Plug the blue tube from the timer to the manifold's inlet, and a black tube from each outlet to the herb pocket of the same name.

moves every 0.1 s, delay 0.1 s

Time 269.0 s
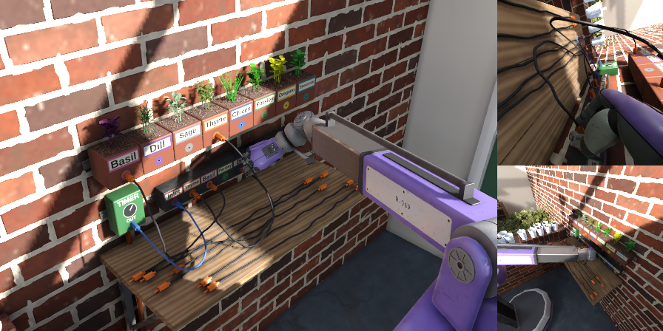C532 R502701558460578547424500436002t515532622i516563622m506536586r492532578l482532570e550655531

Ri499503501
Rt500504500i499504501
Rt499504500
Rt499504500i500498500
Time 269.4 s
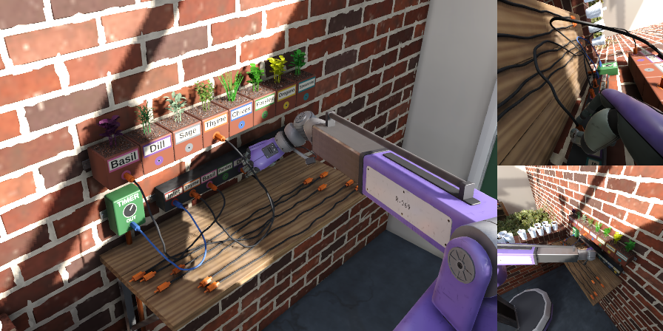C532 R502701558460578547424500436000t515537622i515564623m506536586r492532578l482532570e550655531

Rt500504500i501496499
Rt500504500i501495499
Rt500505500i500498500
Ri500503501
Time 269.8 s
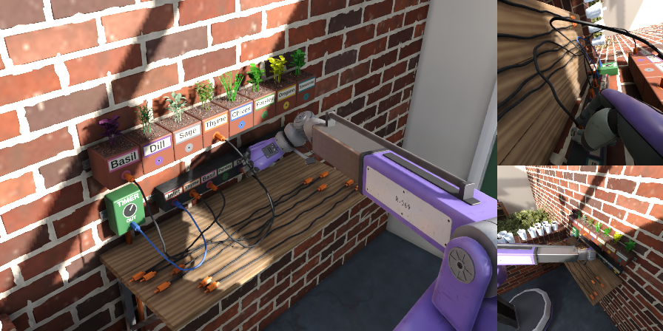C532 R502701558460578547424500436000t515539622i516562622m506536587r492532578l482532570e550655531

hold
Ri500499500
Ri500496499
Ri500495499
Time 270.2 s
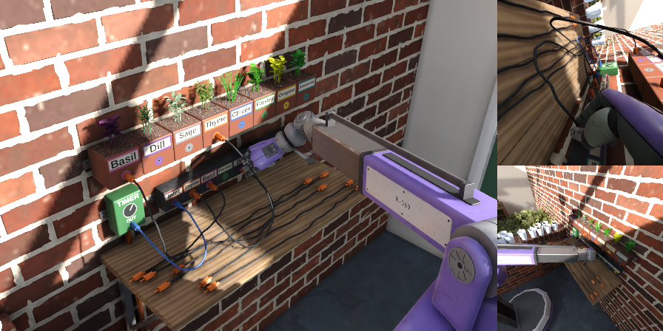C532 R502701558460578547424500436000t515540623i516563622m506537587r492532578l482532570e550655531

hold
Ri499506501
Rt501512495i501498500m500499498r500499498l501500499
Rt502520491i502488497m500498496r500499496l501499496
Rt502522490i503483496m500498496l502499496
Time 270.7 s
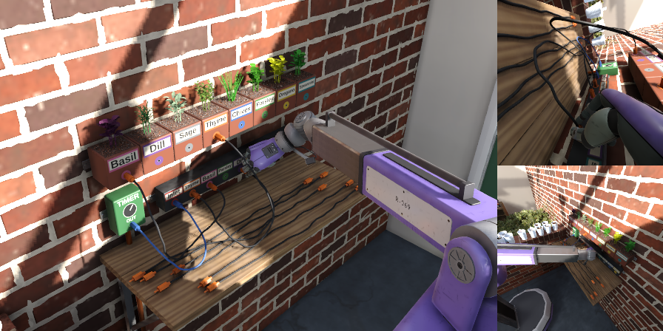C532 R502701558460578547424500436000t516541623i516563622m506537587r492531578l482532570e550655531

Rt501522490i502483495m500498496r500499496l502499496
Rt501523490i502483495m500498496r500499496l502500496
Rt502524489i503482494m500498496r500499496l501499496
R500498500i503482494m501498496r500499496l501499496
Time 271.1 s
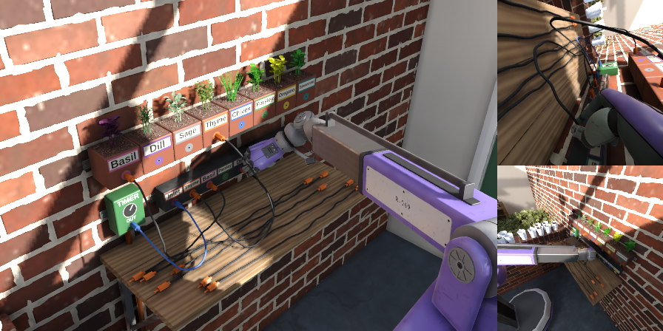C532 R502701558460578547424500436000t516543622i516560622m506537585r492530574l483531565e550655531

R498497502t502524489i503481494m501498496r500499496l500499496
R497498503m501498496r500499496
R496499506t502525488i503479493m500499496r500499496
R495500507r500499496l500501498
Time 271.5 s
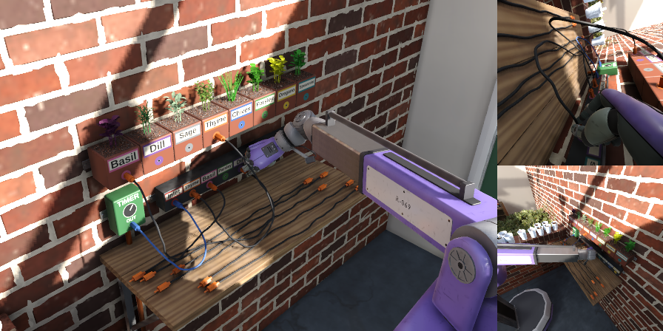C532 R502700558460579547424500435000t516544622i517561622m506537582r492529569l484530560e549654532

R494500509
R493501509m500499496r500500496
R492501510
R492501510m501499496
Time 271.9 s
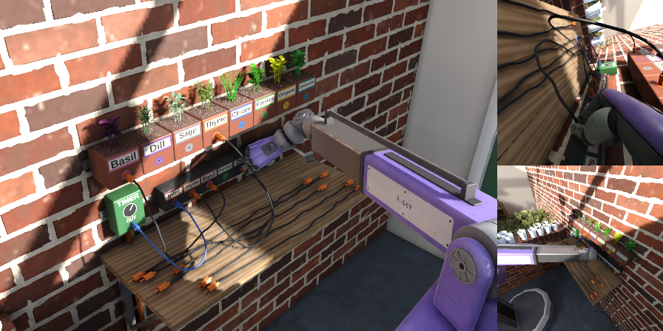C532 R501700560460579547424500435000t519546622i517562622m506536579r492528566l483531557e549654534

R494501509m501499496r500501498
hold
Rm500499497
hold
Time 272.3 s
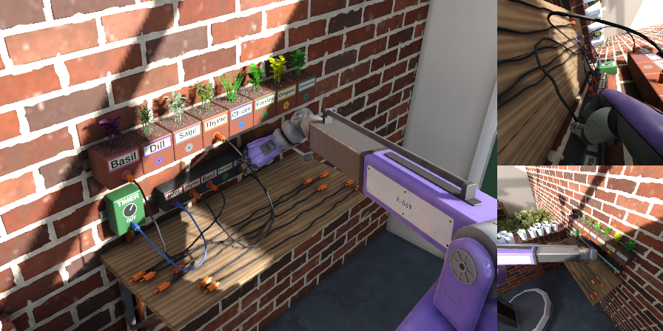C532 R500700560460579546424500435000t520546622i517563622m507535575r492529565l483531557e548655535

hold
R494501509m500499497r499500498
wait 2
Rm500499498
R497500504
R499499500
R500498497
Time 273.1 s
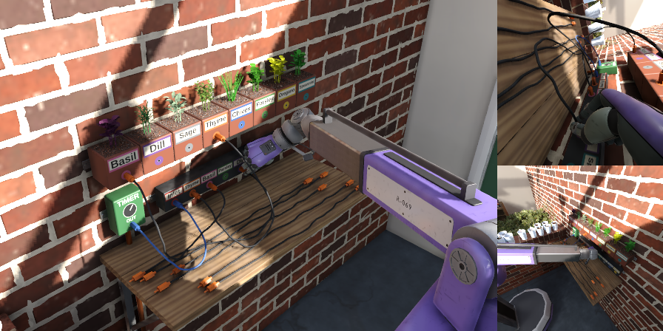C532 R501700560460579547424500435000t520546622i517563622m507534573r492529564l483531557e548654535

R501497496
R500498497500501500500t498514492i502483495m500499501r500500502l500500502
R500498499t496497498i500494499m500500505r500501507l500500508
Rt496485499i499502500m500502511r500500509l500501512
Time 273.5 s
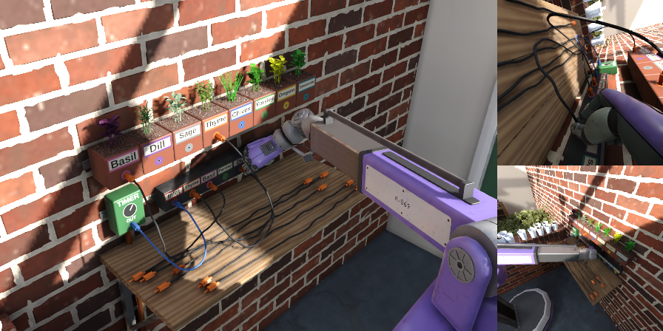C532 R501700560460579547424500435000t519545622i516562622m506534573r492529565l483531557e548654533

Rt496484500i499504501m500501508r499502510
Rt497484500i499505501m500501505
R501498499t499493500m500501506r499502504l500501503
R503493496t500499500i500501500l500501502
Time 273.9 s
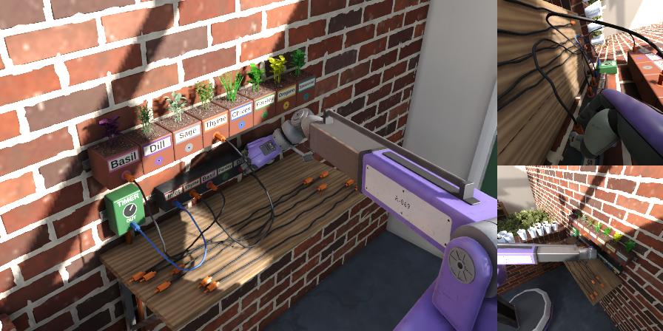C532 R501699560460579547424500436007t515529622i515566623m506535582r491531577l482532568e548654533

R505485493m500501504l500501502
R508473487500501500500i500499500
R509463482501502500500
R509454473501505500500
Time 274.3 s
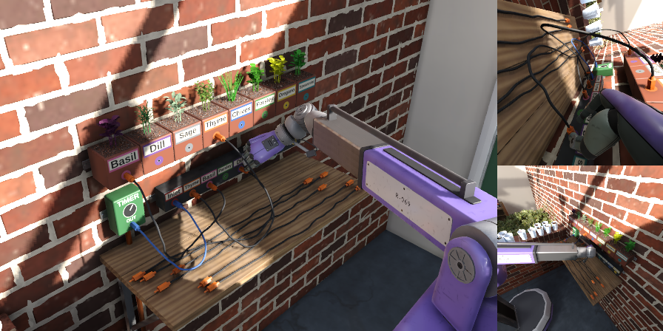C532 R503693556461579548423500436007t515529622i515566623m506536587r491531578l482532570e550649530

R506447466501507500500
R501445460502510501500
R497446456503512501500
R490451451503515500500
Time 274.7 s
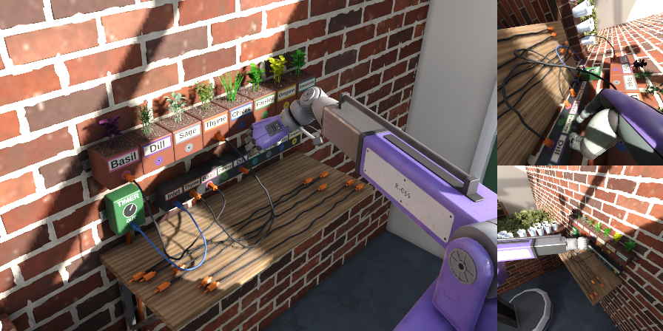C532 R504673544466578553417501445007t515529622i515566623m506536587r491532578l482532570e552633514

R484456448503517500500
R476463445504518500500
R471471443504519500500
R465480443505520500500
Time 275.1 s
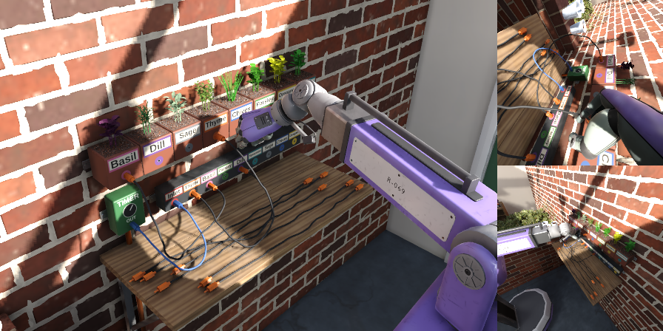C532 R498657524480575563406504465007t515529622i515566623m506536587r491532578l482532570e547619487

R461487444505520500500
R457494444505520500500
R456499446505520500500
R456505448505521500500
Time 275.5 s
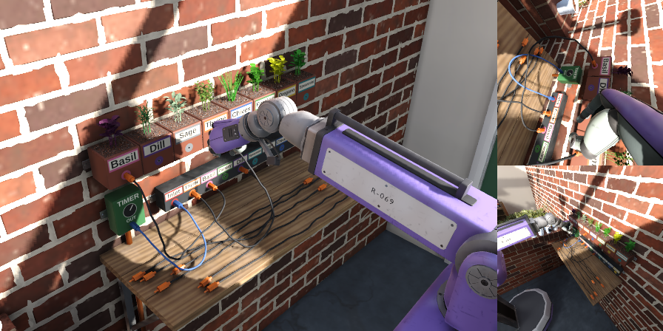C532 R483653503498571570401506491007t515529622i515566623m506536587r491532578l482532570e531616459

R454509449505521500500
R454514450505521500500
R454518453505521500500
R454524458505521500500
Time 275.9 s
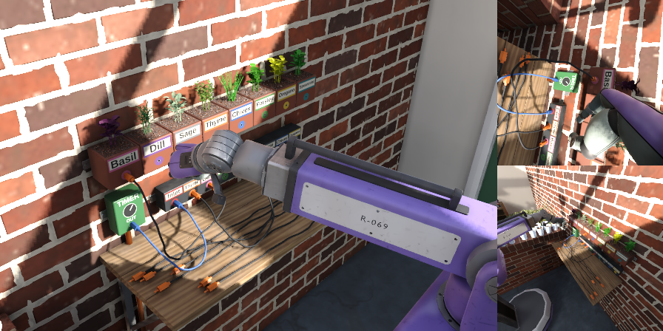C532 R466657483519566573402507519007t515529622i515566623m506536587r491532578l482532570e509620436

R453531463504521500500
R454540472504520500500
R455546480504520499500
R457552490504519499500
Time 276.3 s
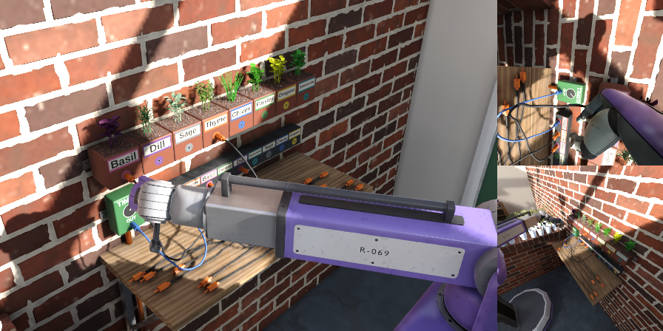C532 R448670470539562569411505546007t515529622i515566623m506536587r491532578l482532570e482631420

R460555497503517499500
R467556503502514500500
R474554506502512500500
R483546507501509500500
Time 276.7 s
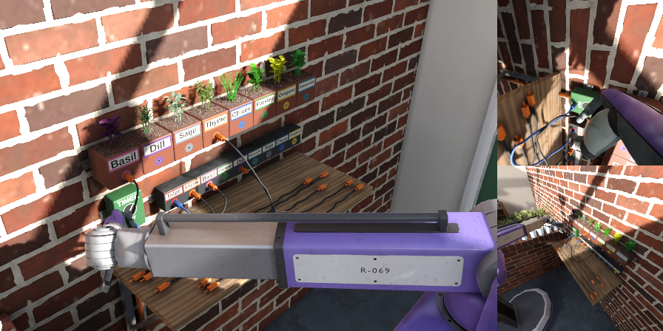C532 R434691468554558561423504564006t515529622i515565623m506536587r491532578l482532570e456651417

R490535505501505500500
R497524503500502500500
R499517502
R501510501
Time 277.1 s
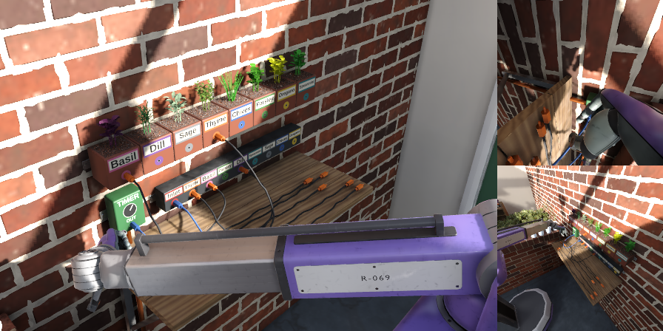C532 R430704470559557558428503569006t515529622i515565623m506536587r491532578l482532570e446665419

hold
hold
hold
hold
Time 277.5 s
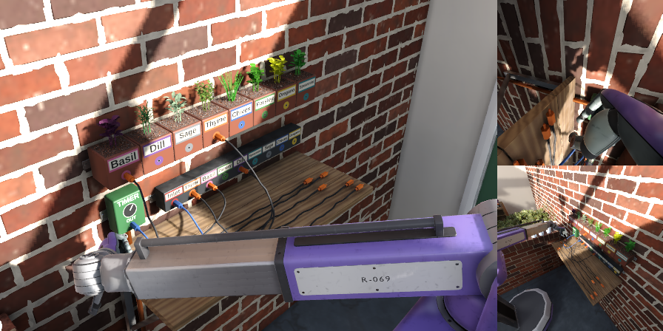C532 R430706470558557558428503569006t515529622i515565623m506536587r491532578l482532570e446668419

hold
R501498501
hold
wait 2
R497514497500501500500
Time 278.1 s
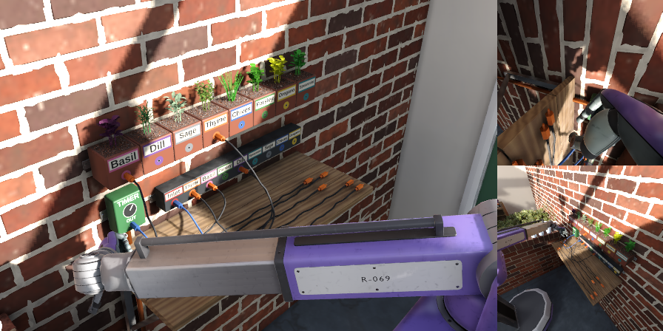C532 R430706470558557558428504569006t515529622i515565623m506536587r491532578l482532570e446667419

R493529496
R493531496
R498521499
R501511500
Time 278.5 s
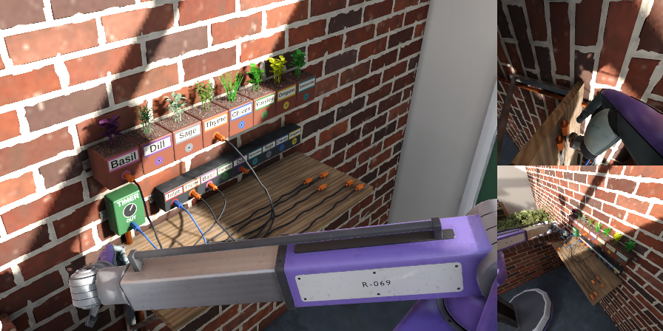C532 R427715469559557557429504570006t515529622i515565623m506536587r491532578l482532570e443675419

R502506501
R499503504
R497501506
R496501508
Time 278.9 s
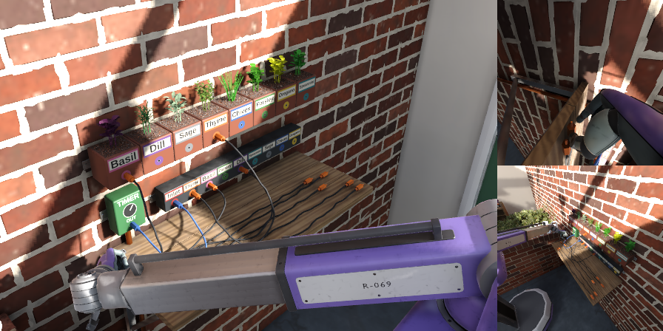C532 R427718470559557557429504570006t515529622i515565623m506536587r491532578l482532570e443678419

R496500507
R500500506
R503500503
R505499501
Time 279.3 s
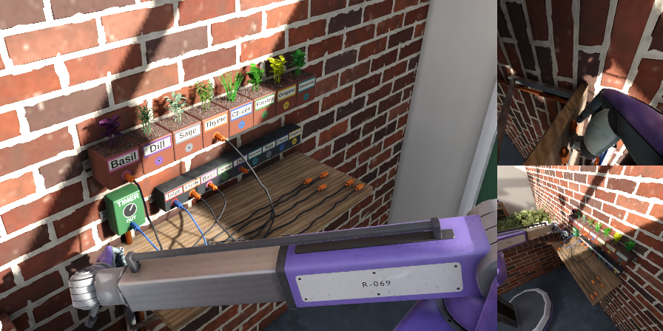C532 R426719473559557557429504570006t515529622i515565623m506536587r491532578l482532570e441679421

hold
hold
R501499500
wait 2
R503500501500505501500
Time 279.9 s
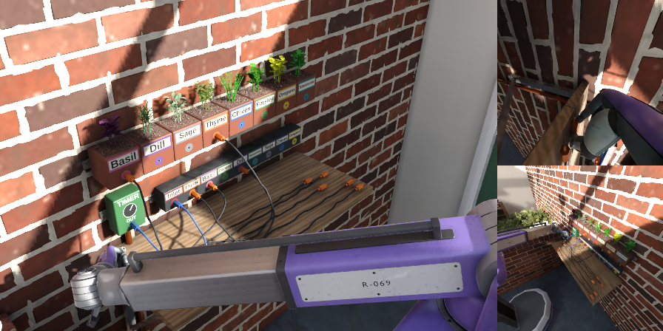C532 R426719473559557557429504570006t515529622i515565623m506536587r491532578l482532570e442679422

R505501501500508501500
R504502501500507500500
Rt500501500i500498500
R501500500499501500500t500505500i501495499
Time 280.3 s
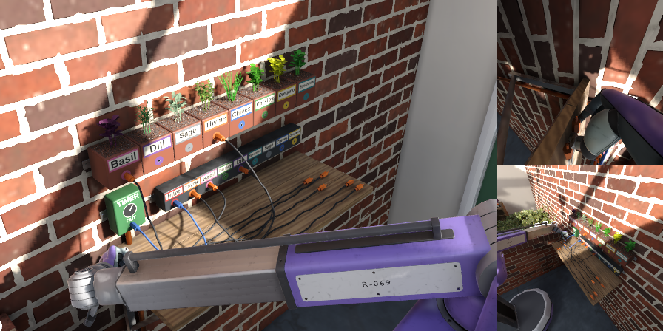C532 R428720473563557553434503575006t515529622i515565623m506536587r491532578l482532570e440680422

hold
Rt500505500
Rt500499500i500501500
Rt501504498m500500499r500500499
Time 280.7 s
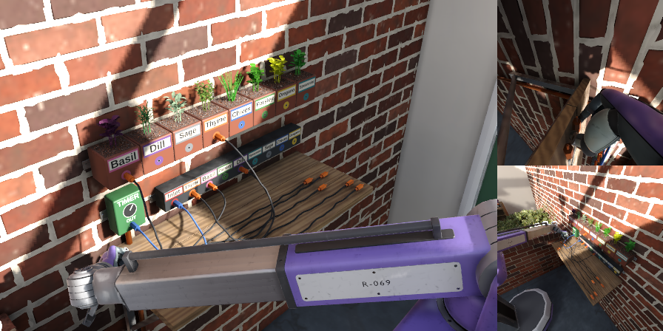C532 R427720473563558552434504575001t515533622i516562622m506536587r491532578l482532570e439679423

Rt501508497i500496500m500499496r501499496l501499498
Rt501513495i501491498m500498496l502499496
R502499501500500501500t501511496m500498496r500499496
R502497501496500505500t501507498i501493498m500498496r500499496l502499496
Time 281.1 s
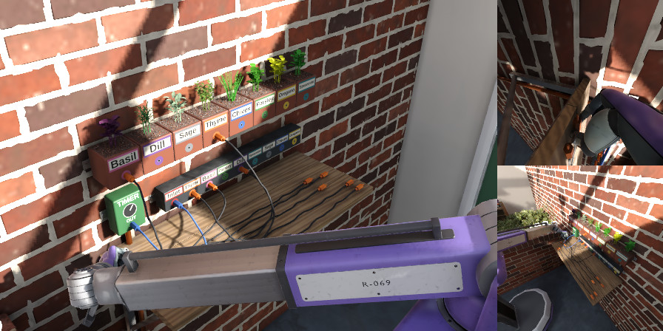C532 R428720473563558552434504575000t515536621i516563622m506535584r492531576l482532568e439679423

R503495501490501511500t500503500i500497500m500498496r500499496l501499496
R504494502484501518500m500499496r500499496l501499496
R505494504480501523500m500499496r500499496
R505493504478501525500i501495499r500499496l500501498
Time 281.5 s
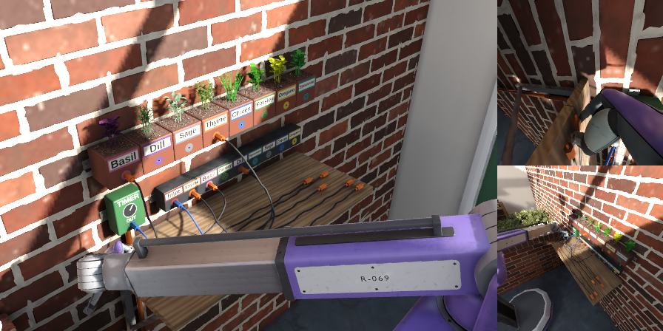C532 R428719473553574542435504576000t515536622i516563622m507533579r492530572l484530562e444674426

R505494504478501526500t501506498i501494499m500500496r500499496
R505495504478501526500t501507498i501493499m500500496r500499496l500501498
R506497505477501527500t501509497i501493499m500499496r500499496l500500498
R506498505476501526500t501509496i501491498m500500496r500500496l501500498
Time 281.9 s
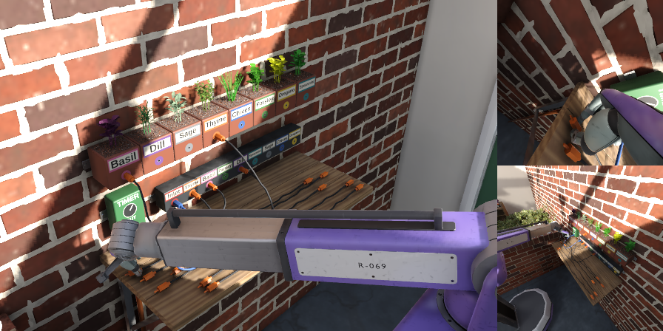C532 R428719473524596516434503575000t515536622i516561622m507533574r492529568l483531560e459664437

R506499504476501527500t501511496i501491498
R506500504477502527500m500500497r500500497l501500499
R507501504477502526500t502515495i502488497r500500497
R506502505478501525500
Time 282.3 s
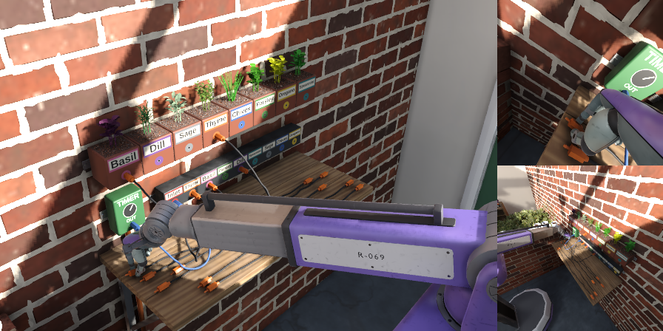C532 R429719473489598486434504575000t515536621i516560622m507533571r492528565l483531557e475663450

R505503505479501524500
R505504504481501522500
R505504504482501520500t502516495
R505504503485501516500
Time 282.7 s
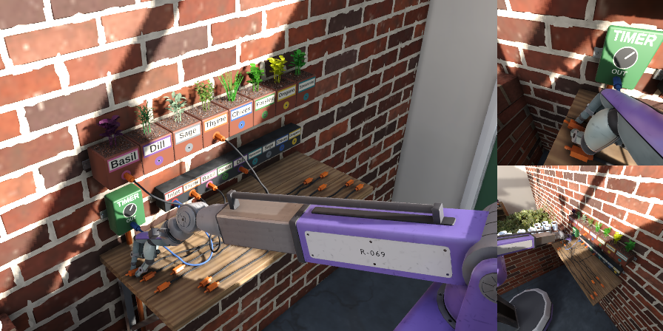C532 R429719474461584463434503575000t515537622i516560622m507532570r492528565l483531557e488669460

R503503503488501513500
R502500502t502517494i502487496
R501497501497500504500
R501493500
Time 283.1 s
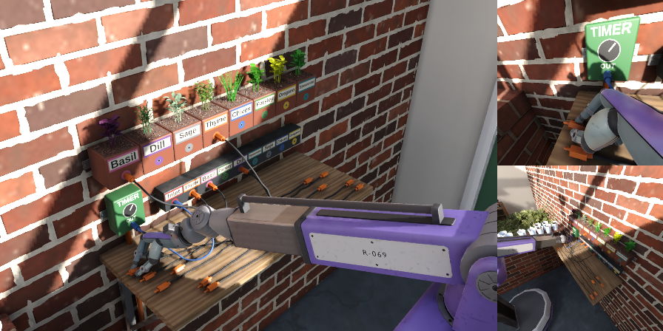C532 R429719474449573453435503576000t515538622i516561622m507532570r492528565l483531557e494676465

R501491500
R501492500
hold
hold
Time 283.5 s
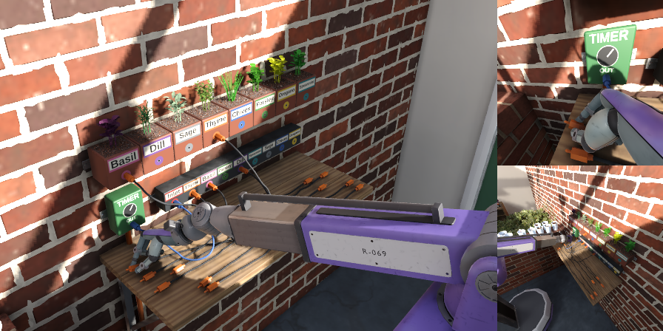C532 R429716474448572453435503576000t514538622i516562622m507532570r492528565l483531557e495674465

hold
hold
hold
R500490499501500499500t503520491i503481494
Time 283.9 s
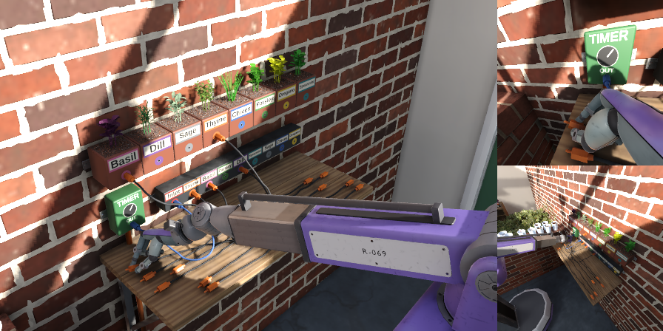C532 R429716474448572453435503576000t514538622i516562622m507532570r492528565l483531557e495674465

R499479495503500498500t503521491i503480494
R495466485508501497500i503479494
R492459474513503495500
R492457467517505493500
